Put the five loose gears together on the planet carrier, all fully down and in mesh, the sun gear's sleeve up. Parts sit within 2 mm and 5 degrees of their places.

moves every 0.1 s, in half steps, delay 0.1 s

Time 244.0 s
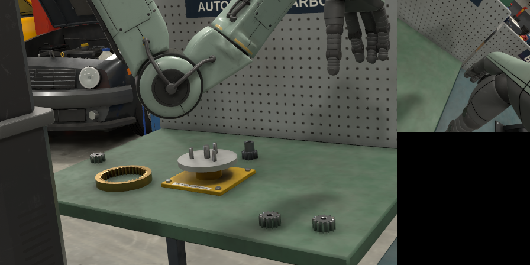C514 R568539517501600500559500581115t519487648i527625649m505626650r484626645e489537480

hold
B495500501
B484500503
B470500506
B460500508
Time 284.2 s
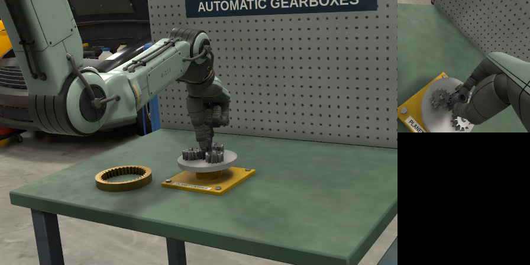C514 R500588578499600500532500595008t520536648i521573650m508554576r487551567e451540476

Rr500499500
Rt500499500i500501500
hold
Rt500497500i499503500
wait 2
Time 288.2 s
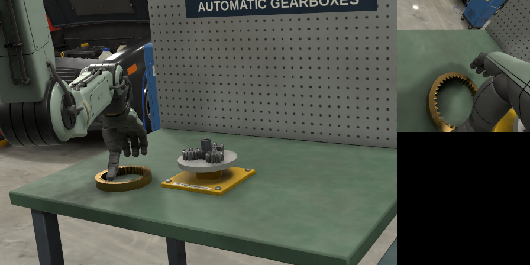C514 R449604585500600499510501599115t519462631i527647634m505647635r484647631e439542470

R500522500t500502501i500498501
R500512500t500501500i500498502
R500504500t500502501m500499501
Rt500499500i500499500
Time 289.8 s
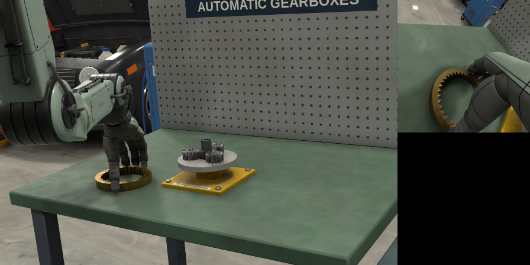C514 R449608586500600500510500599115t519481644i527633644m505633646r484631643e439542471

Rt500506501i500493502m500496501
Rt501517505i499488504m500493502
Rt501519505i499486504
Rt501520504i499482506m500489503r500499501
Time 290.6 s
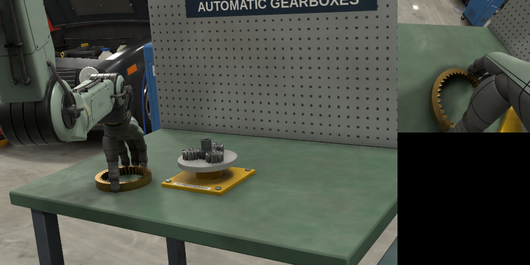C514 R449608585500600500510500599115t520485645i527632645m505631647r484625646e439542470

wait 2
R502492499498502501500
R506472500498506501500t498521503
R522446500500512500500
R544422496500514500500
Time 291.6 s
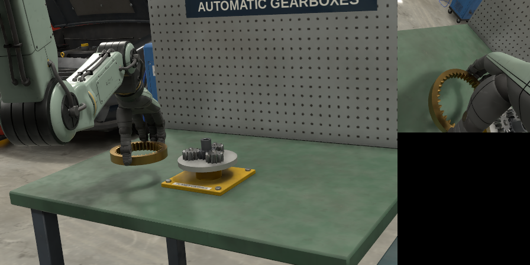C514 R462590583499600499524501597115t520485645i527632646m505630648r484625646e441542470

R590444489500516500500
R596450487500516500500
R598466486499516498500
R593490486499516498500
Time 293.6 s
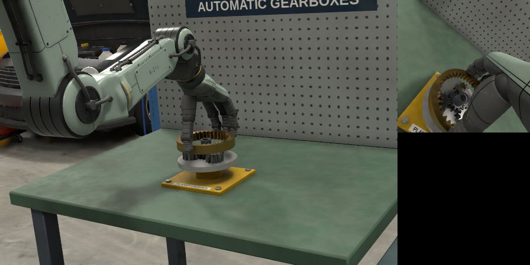C514 R500587578500600499552501586115t519485645i528631646m506630648r484625646e448541475

R497502499
R499502498t500522503i498478506
R500504500
R500506500
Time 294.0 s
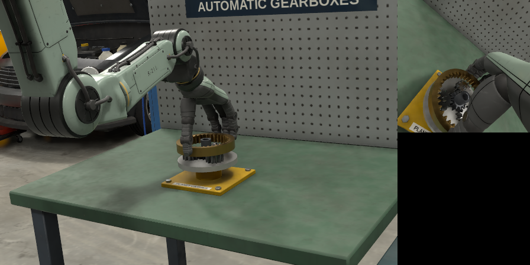C514 R499589578501600498552501585115t519485645i528631646m506630648r484625646e448541475

R500510500
R497516499
R497512499
R499506498
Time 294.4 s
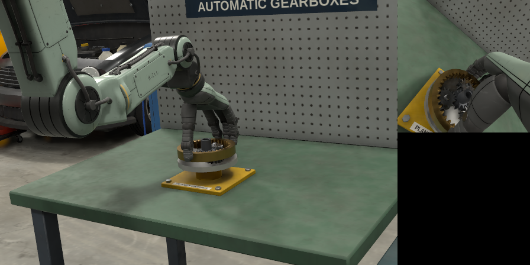C514 R499593578501600498552502585115t519485645i528631646m506630648r484625646e448541475

hold
hold
hold
R500500500t499516503i499482505m500493501
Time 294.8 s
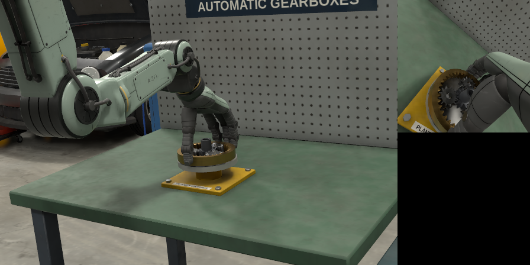C514 R499594578501600498552501585115t520485645i528632646m506630648r484625646e448541474

Rt500505501i500494502m500498500
Rt500499500i500501500m500501500
Rr500501500
Rt500499499i500500499m500501499r500502500
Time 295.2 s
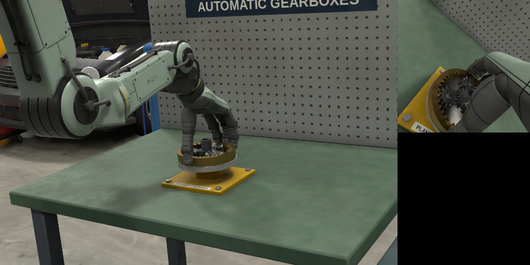C514 R499594578501600499552500585115t520483645i528634645m505632647r484625646e448541474

Rt500499499i500500499r500502499
Rt499497498i500502498m500503498r500504498
Rt497495496i500505496m500505496r500507496
Rt499494497i500503498r500509495
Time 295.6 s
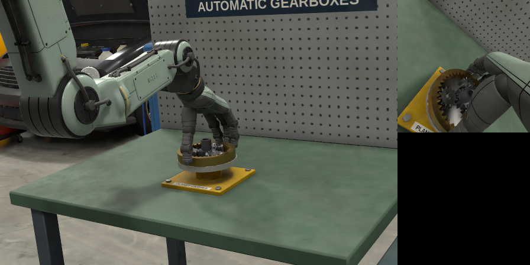C514 R499594578501600498552501585115t519480643i528636643m505634645r484630644e448541475

Rt501496498r500508495
R500498500t502497499i500501499m500503498r500507495
R500482500t498495497i500504496m500506496r500508494
R499462496t500491496i500508494m500508494r500508494
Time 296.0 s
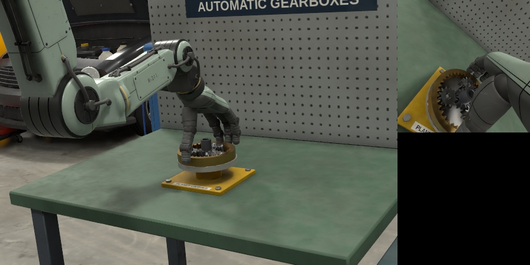C514 R499593578501600498552501585115t520475640i528638641m505638642r484638638e448541475

R493442488t500493496r500507495
R486430475t501495497m500504497r500504497
R481432462
R479442457
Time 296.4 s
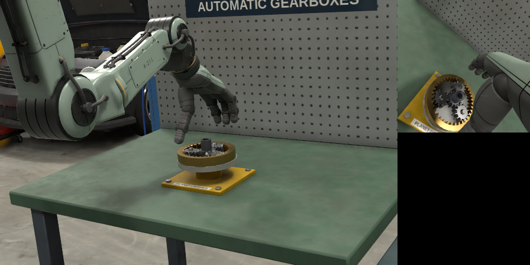C514 R497578573501600498552501585115t519466636i528645636m505646636r484646632e446542471

R481454460
R483464468
R486474475
R492484484
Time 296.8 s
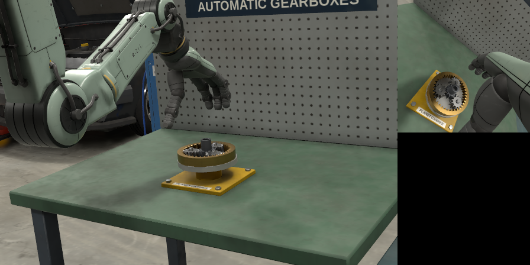C514 R493570565501600499552501585115t519466635i528645636m505646636r484646632e444543467

hold
R499498498
hold
hold
hold
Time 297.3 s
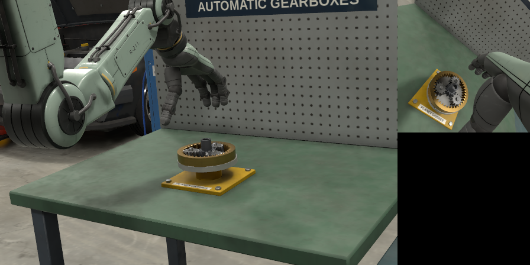C514 R493569564501600498552501585115t519466635i528645636m505646636r484646632e443543466

hold
hold
R503502501
hold
R500500500
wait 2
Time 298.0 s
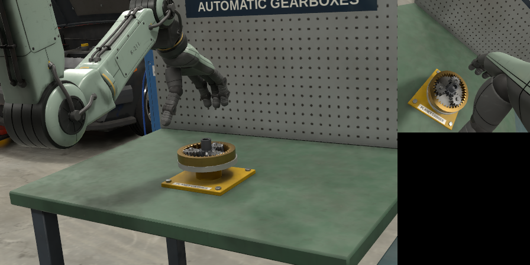C514 R493569564501600498552501585115t519466635i528645636m505646636r484646632e444543467

hold
hold
hold
hold
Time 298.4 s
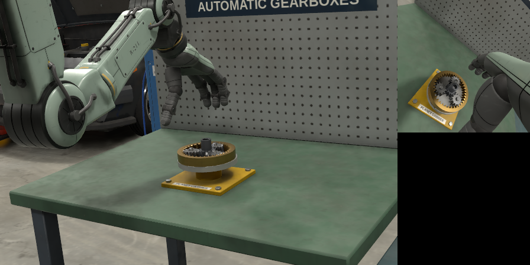C514 R493569564501600498552501585115t519466635i528645636m505646636r484646632e444543467

hold
hold
hold
hold
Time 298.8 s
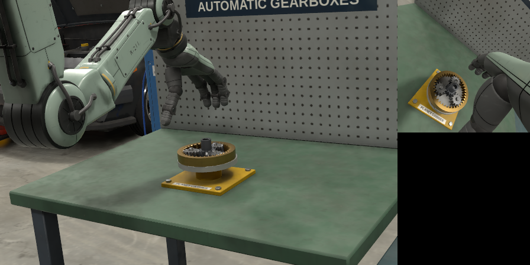C514 R493569564501600498552501585115t519466635i528645636m505646636r484646632e444543467

done
